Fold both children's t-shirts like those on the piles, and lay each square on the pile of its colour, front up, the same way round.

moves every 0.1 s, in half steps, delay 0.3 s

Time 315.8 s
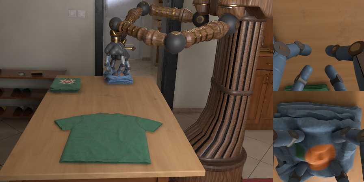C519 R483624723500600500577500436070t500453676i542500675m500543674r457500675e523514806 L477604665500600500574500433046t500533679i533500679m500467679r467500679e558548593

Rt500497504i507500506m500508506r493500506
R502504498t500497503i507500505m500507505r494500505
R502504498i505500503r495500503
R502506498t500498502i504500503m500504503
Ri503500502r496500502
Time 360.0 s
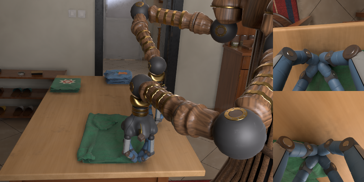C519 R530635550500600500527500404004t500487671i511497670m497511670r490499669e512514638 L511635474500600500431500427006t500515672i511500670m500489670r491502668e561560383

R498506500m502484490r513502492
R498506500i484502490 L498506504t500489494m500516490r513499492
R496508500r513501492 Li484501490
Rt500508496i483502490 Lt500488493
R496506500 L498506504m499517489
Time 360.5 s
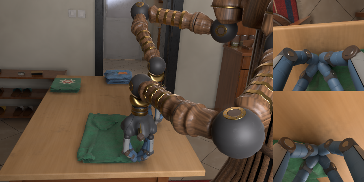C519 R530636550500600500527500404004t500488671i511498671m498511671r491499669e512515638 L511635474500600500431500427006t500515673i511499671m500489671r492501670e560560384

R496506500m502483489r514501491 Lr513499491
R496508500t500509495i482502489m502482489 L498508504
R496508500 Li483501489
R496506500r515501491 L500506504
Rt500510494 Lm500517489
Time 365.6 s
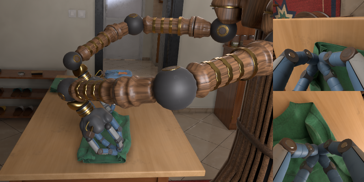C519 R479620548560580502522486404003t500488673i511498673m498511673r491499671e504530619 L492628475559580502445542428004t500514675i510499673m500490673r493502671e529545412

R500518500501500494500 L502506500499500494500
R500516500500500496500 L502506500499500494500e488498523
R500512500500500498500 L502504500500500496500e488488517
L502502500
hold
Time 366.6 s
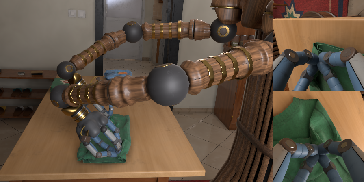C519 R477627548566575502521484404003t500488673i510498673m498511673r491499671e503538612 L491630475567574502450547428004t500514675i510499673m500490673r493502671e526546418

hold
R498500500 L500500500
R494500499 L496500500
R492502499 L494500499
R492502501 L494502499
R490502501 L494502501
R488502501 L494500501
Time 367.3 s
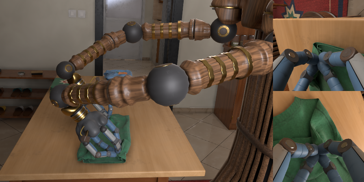C519 R476627548566575501521484404003t500488673i511498673m498511673r491499671e503538612 L490629475567574502450547428004t500514675i510499673m500490673r493502671e526546418

R488502501 L494500499
R490500501t500512493 L494500497
R490500501e494498473 L494500499
R490500501r517501489 L494500499
R492500501i480502486m502480486 L496500500
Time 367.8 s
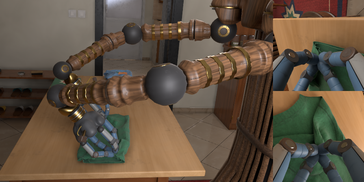C519 R472627548567575501520484404003t500488673i511498673m498511673r491499671e503540608 L488630475567574502450547428004t500514675i510499673m500490673r493502671e525546420

R494502501 L496500500
Ri479502486
Rm502479486
hold
Rt500512492
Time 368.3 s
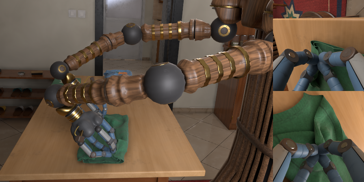C519 R469627548567575501521484404003t500488674i511498673m498511673r491499672e502540605 L486629474567574502450547428004t500514675i510499673m500490673r493502671e525546422

Rr518501488
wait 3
R494500499500498498500 L502502502
R488500499
R490502499
R492502501
hold
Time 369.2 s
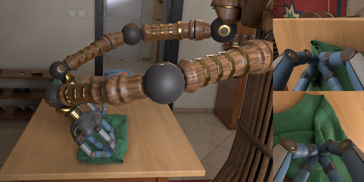C519 R468627548567574502521484404003t500488674i510498673m498511673r491499672e502540604 L486629475567574502450547428004t500514675i510499673m500490673r493502671e524546422

hold
hold
hold
hold
R502498500500502502500 L502500500
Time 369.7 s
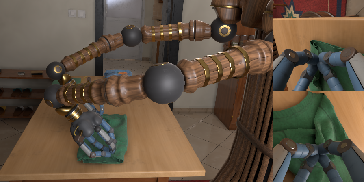C519 R466627548567574502521484404003t500488674i510498673m498511673r491499672e502541601 L486629475567574502450547428004t500514675i510499673m500490673r493502671e524546422

R502498500501502506500t500509495i484502490m502484490r513501492 L502498498500500504500t500489493i485501490m500515490r511498493
R502496502501502510500t500495501i501502499m502501499r496501501 L504496500499502510500t500502499i502501499m500498499r495498501
R504494500499500514500t500490504i511502504m502510504r488501505 L506496503499500512500t500508503i511501505m500489505r486498507
R504494502498500518500t500484504i519502505m502518505r480501506 L504496500501500516500t500515504i519501506m500482506r477498508
R506494501500500522500t500491503i515502505m502514505r488501505e503462536 L504496500500500520500t500510504i514501506m501489505r485499507
R504494500500500524500t500491502i512501503m501512503r489500503 L506496501500500522500t500509501i512500502m501489502r488499502e517474463
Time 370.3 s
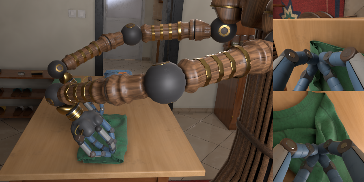C519 R466627548564577502521485403005t500487674i511498674m498512674r490499672e502539604 L486629475564577501447545428006t500515675i511499673m500489673r493502671e525545420

R504496500498500526500t500494501i506500501m500507501r493500501 L506498501500500524500t500505500m500493500r493500500
R504498500498500528500 L506498501500500524500r495500500
R504500502499502528500t500498500e511460537 L506500503500500526500
R506500503499502530500 L504502500499498528500
R506500501499500532500 L504504498499498528500
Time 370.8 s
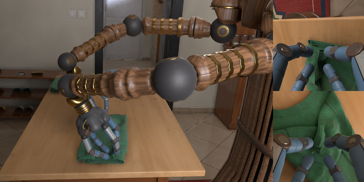C519 R466626548547588502524489404040t500470679i530500679m500530679r471500679e504529616 L486628475548587501440534428039t500530679i530500679m500471679r471500678e530539410

R506502501499500532500e513458529 L506504499499500528500
R504502500499500532500 L504502500501500528500e523476468
R506502501499500530500 L504502500501500528500
R504502500499500528500 L504502500500500526500
R500504502498500526500 L502502498498500524500
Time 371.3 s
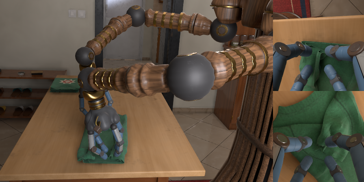C519 R466626548519598501526496403045t500468679i532500679m500532679r468500679e507517627 L486629475524597500433516427044t500532679i531500679m500468679r468500679e537535400

R496504504498500526500e507474509 L499504494496500524500
R490504503500500524500 L493504491494500524500
R484502503500500522500 L489502487494500522500
R482504504498500518500 L487504487494500518500
R477504506499500514500 L485504485493500513500
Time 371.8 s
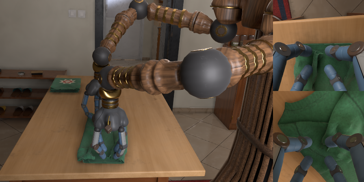C519 R465627548492600500526502404045t500468679i532500679m500532679r468500679e510509632 L485630474499600498431498427044t500532679i531500679m500468679r468500679e542530393

R475502508499500510500 L485502485493500509500
R475502506499500506500e499496494 L483500482495500508500
R473502508501500506500 L482500480497500506500
R471502507 L482500478498500504500
R471500505500500504500 L482500478498500504500
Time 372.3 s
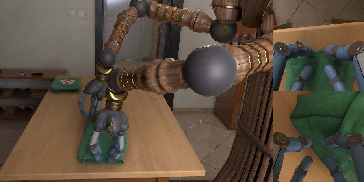C519 R458628549477597499526505404045t500468679i532500679m500532679r468500679e511508633 L480630470485598492432484428044t500532679i531500679m500468679r468500679e544528392

R473500506 L483502482498500504500
R481502506500500502500 L489502487
R488502505500500502500 L495500491498500502500
R494496499 L498496496
R498490496500498498500 L502490500502500498500i501500500r499500500
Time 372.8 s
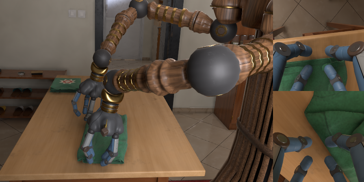C519 R450628551473596499526506404045t500468679i532500679m500532679r468500679e510508631 L475630464481598490433479429044t500532679i531500679m500468679r468500679e545528390

R499482494501496494500 L502482500505500494500
R499474492501494490500e497486486 L502476500505500492500e498480498
R497466488503492488500 L504470502507500491500
R499462486503492484500t500498500i501500500m500501500r499500500 L506464503509500489500t500501500i501500500m500498500r499500500
R499458484502492482500 L508460503509500489500
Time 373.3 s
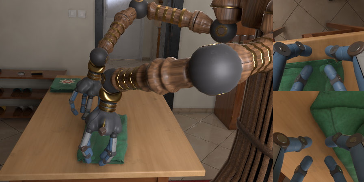C519 R448626550475597499527506404045t500468679i532500679m500532679r468500679e510508631 L474628462482598491433481428044t500532679i532500679m500468679r468500679e546527390

R500458482501492484500t500499500 L510460503509500489500
R501476488501494490500r499500500 L508476503507500493500
hold
R502502502 L502502502
hold
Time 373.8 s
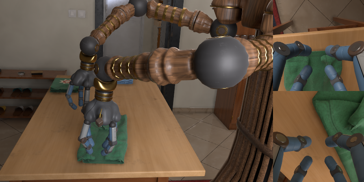C519 R447615546489599500535504407047t500467679i533500679m500533679r467500679e509506627 L476618463492600499432493427046t500533679i533500679m500467679r467500679e548523388

R502500502
hold
R501500490500498500500e495498486 L506500503
R501498470500496498500e491500471 L511500507500500498500
R498496452500494498500e484506454 L517500510
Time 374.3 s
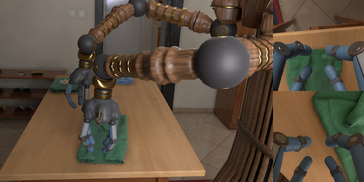C519 R447614545491600500536503407047t500467679i533500679m500533679r467500679e509506626 L476617463493600500432495427046t500533679i533500679m500466679r467500679e548523387

R497496444500492498500e483510448 L521500510
R500496438500492498500e485512448 L523500510
R500496434500492500500e483514442 L523500512500502498500
R500498430500490500500e485512438 L525500514
R500498428500488498500e486514432 L523502514498500498500
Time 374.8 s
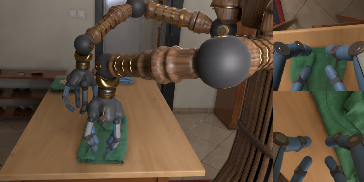C519 R447613534493600500542503409047t500467679i533500679m500533679r467500679e506507618 L480617465494600500432496427047t500533679i533500679m500466679r467500679e548523387

R500498428500488498500e488520435 L523504512498500498500
R500498428500488500500e490520435 L521506512500500498500
R502502430500488498500e492520431 L519508512500500498500
R504502430500488498500e494518429 L519508514500500498500
R504504432500486500500e498516434 L517508514500500496500
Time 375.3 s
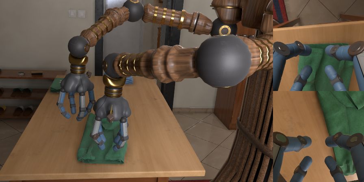C519 R446612514495600499551502414047t500467679i533500679m500533679r467500679e502511601 L486617469495600499431496428047t500533679i533500679m500466679r467500679e548522387

R504506436500486500500e500518434 L515510511
R505506440500488498500e502520434 L513512509500502498500
R505506444500488498500 L511514509
R506508450500486498500 L511514509500500498500e491500509
R508510457500486498500 L509516507
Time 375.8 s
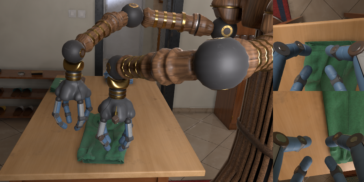C519 R447613494497600500561501421047t500467679i533500679m500533679r467500679e501516583 L490620472498600500431498428047t500533679i533500679m500466679r467500679e548524388

R506510460500488500500 L508516505500500498500
R507512464500488500500 L508516505
R507510470500490500500 L506516505
R506510476500494500500 L503518506
R508510481 L504518504500500498500
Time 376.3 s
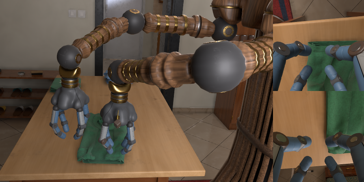C519 R449616481500600500571500429047t500467679i533500679m500533679r467500679e503521569 L492624473500600500430500428047t500533679i533500679m500466679r467500679e547525389

R507512485498498500500 L502516502
R505510488e506502480 L502514502
R505508492e504502478 L502512504
R504504496 L502508502
R504504500
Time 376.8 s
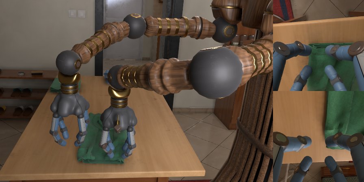C519 R450619475501600500574500433047t500467679i533500679m500533679r467500679e504525561 L493628473501600500430501428047t500533679i533500679m500466679r467500679e546529389

L502500502
hold
hold
hold
hold
R504500504
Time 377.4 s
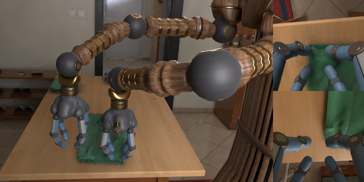C519 R450619473500600500574500433047t500467679i533500679m500533679r467500679e505525560 L493630474501600500430501428047t500533679i533500679m500466679r467500679e546530390

hold
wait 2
R502500502 L502506502t500501500i501500500
L500512502
L500514502
L500512500
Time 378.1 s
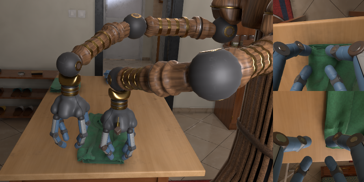C519 R450619474500600500574500433047t500467679i533500679m500533679r467500679e504525560 L493630474501600500430501428047t500533679i533500679m500466679r467500679e546530390

L502508500
hold
hold
hold
hold
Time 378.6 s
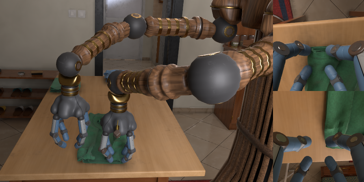C519 R450619474500600500574500433047t500467679i533500679m500533679r467500679e504525560 L493633474501600500430501428047t500534679i534500679m500467679r467500679e546532390

L500504502
L500506502
L502506502r499500500
L502504500m501499501
L502504500
hold
L502504502
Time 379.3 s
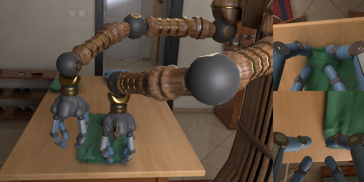C519 R450619474500600500574500433047t500467679i533500679m500533679r467500679e504525560 L492633474501600500430501428047t500534679i534500679m500467679r467500679e546532390

L502506502t500498499i498500499m500503499r501500499
Lt500494497i492500497m500509496r508500497
L502504504t500488495i483500493m500518492r516500493
L500504504t500482491i474500486m500526486r525500487
L500504504t500483491i475500486m500525486r525500486
Lt500488494r517500491
L500502504t500493497i487499494m500513493
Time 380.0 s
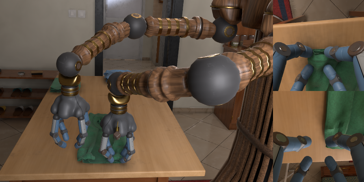C519 R450619474500600500574500433047t500467679i533500679m500533679r467500679e504525560 L492634474501600501430501428033t500527676i526500676m500475676r474500675e546533390

L500504504t500493497m500513493
Lt500492497i486498493m500514493r514499493
L500502504t500491496i486498492m500515491
L500504504i485498491r515499491
Lt500490495i484498491m500517490r516500491
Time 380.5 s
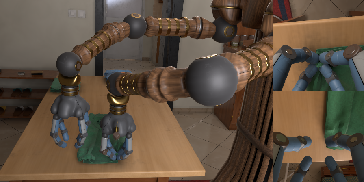C519 R450619474500600500574500433047t500467679i533500679m500533679r467500679e504525560 L492635474501600500430501428008t500516672i513502670m500487670r487501670e545533391

L502504504t500490494
L499506506i483498490r517500490
Lt500489493i482498489m500518488
Lr518499489
L502506504
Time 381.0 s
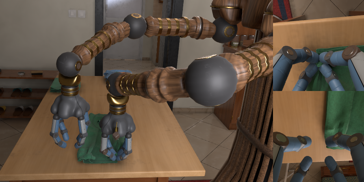C519 R450619474500600500574500433047t500467679i533500679m500533679r467500679e504525560 L492635475501600500430501428008t500515673i513502672m500488672r487501672e545534391

L499506506m500518489
L499506506
hold
L501506506t500488493
L499506506
hold
